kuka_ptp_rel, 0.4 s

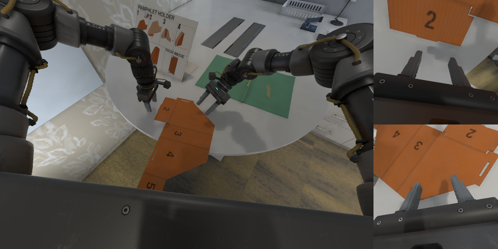R joints 95 10 -133 69 -16 56 53, 551 -23 1105, -41 58 -70, 82 57 -2, 61. L joints 105 21 -128 95 -60 10 -117, 550 225 1097, 1 5 -100, -99 15 0, 56. Torso joints 937. Base. Head 6 57. Camera 121 8 1619, 54 6 -84, 11 -99 0

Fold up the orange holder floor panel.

R: PTP_REL {A1 -0.13, A2 -0.24, A3 -0.27, A4 -0.38, A5 0.08, A6 -0.06, A7 -0.45}
L: PTP_REL {A1 -0.35, A2 0.09, A3 0.30, A4 -0.57, A5 -0.21, A6 0.16, A7 -1.19}
